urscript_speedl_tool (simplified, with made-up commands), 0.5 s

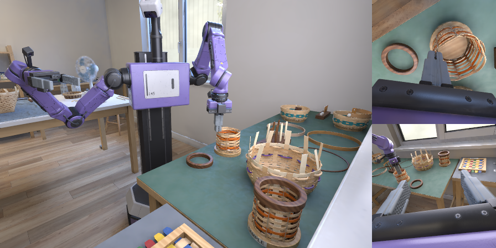R -416 81 693, 93 13 -34, -35 0 -94, 94. L 136 288 814, 0 100 1, 99 0 11, 2. Base. Camera 400, 0 31 95, 100 0 0

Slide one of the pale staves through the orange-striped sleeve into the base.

right: speedl(in_tool([0.000, 0.000, 0.000, 0.00, 0.00, 0.00]), a=5)
right: rq_move(0)
left: speedl(in_tool([0.000, 0.000, 0.001, 0.00, 0.00, 0.00]), a=5)
left: rq_move(207)
set_base([0.000, 0.000, 0.000])
